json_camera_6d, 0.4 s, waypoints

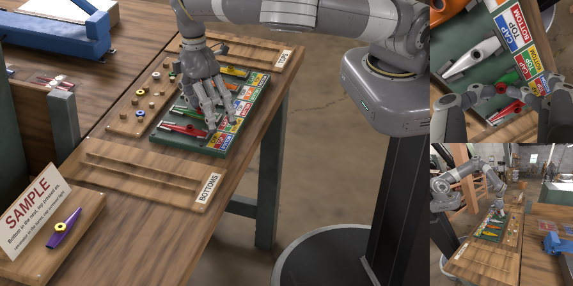R -36 -87 1693, 8 87 49, 57 36 -74, 18, tips 0 -22 157, 30 94 176, 0 19 160, -30 95 176. Base. Camera 976, 1 -80 -60
{"arm": {"position": [-0.036, -0.087, 1.693], "rotation": [0.815, -0.343, 0.467, 0.573, 0.361, -0.736], "gripper": 0.018, "thumb": [0.000, -0.022, 0.157], "index": [0.030, 0.094, 0.176], "middle": [0.000, 0.019, 0.160], "ring": [-0.030, 0.095, 0.176]}, "base": [0.000, 0.000, 0.000]}

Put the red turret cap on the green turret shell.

{"arm": {"position": [-0.035, -0.087, 1.692], "rotation": [0.800, -0.356, 0.483, 0.594, 0.351, -0.724], "gripper": 0.023, "thumb": [0.000, -0.025, 0.158], "index": [0.030, 0.095, 0.176], "middle": [0.000, 0.022, 0.160], "ring": [-0.030, 0.095, 0.176]}, "base": [0.000, 0.000, 0.000]}
